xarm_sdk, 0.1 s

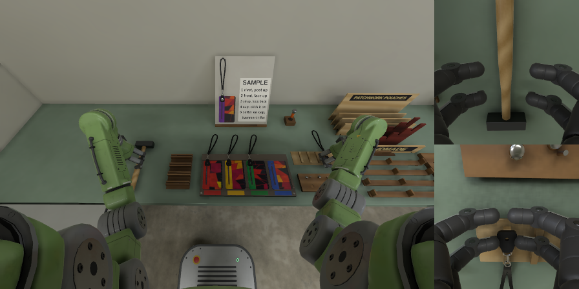R 498 -518 831, 0 0 -100, -4 100 0, 6, tips 18 -14 129, 18 8 127, -18 17 130, -18 -17 130. L 459 361 892, -1 1 -100, 4 100 1, 45, tips 18 31 131, 18 -31 131, -18 -30 130, -18 31 130. Base. Head 0 54. Camera 106 -1 1533, 58 0 -81, 0 -100 0
right.set_servo_cartesian([497.8, -518.5, 830.7, 179.8, -0.1, -177.8])
right.set_gripper_position(38)
right.move_thumb(18.4, -13.8, 128.6)
right.move_index(18.4, 7.9, 127.3)
right.move_middle(-18.4, 16.6, 130.3)
right.move_ring(-18.4, -16.7, 130.3)
left.set_servo_cartesian([459.2, 361.2, 892.2, 179.6, -0.8, 177.7])
left.set_gripper_position(306)
left.move_thumb(18.4, 30.7, 130.6)
left.move_index(18.4, -30.7, 130.7)
left.move_middle(-18.4, -30.3, 130.3)
left.move_ring(-18.4, 30.5, 130.2)
base.move(0.0, 0.0, 0.0)
head.move(0.1, 54.4)

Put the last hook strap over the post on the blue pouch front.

right.set_servo_cartesian([499.3, -518.2, 835.6, 179.8, -0.1, -177.8])
right.set_gripper_position(32)
right.move_thumb(18.4, -13.6, 128.5)
right.move_index(18.4, 7.1, 126.9)
right.move_middle(-18.4, 8.6, 126.9)
right.move_ring(-18.4, -8.7, 126.8)
left.set_servo_cartesian([459.3, 361.0, 892.2, 179.6, -0.8, 177.7])
left.set_gripper_position(308)
left.move_thumb(18.4, 30.7, 130.5)
left.move_index(18.4, -31.5, 130.4)
left.move_middle(-18.4, -31.2, 130.0)
left.move_ring(-18.4, 31.6, 130.0)
